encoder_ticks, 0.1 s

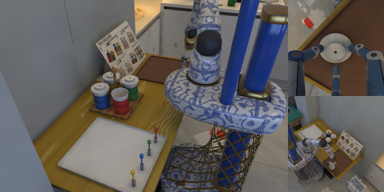R joints 77 49 10 116 -27 17 -63, 205 -373 775, -1 -1 -100, 95 32 -1, 64, tips 0 -40 147, 35 20 147, -34 20 147. Torso joints 572. Base. Camera -36 970 1558, 30 -74 -60, -93 -37 -1
2920,2606,2157,3365,1743,2243,1327,64,0,-40,147,35,20,147,-34,20,147,572,0,0,2048

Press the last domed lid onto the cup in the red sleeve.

2912,2628,2147,3357,1739,2227,1332,65,0,-41,147,35,21,147,-35,21,147,572,0,0,2048
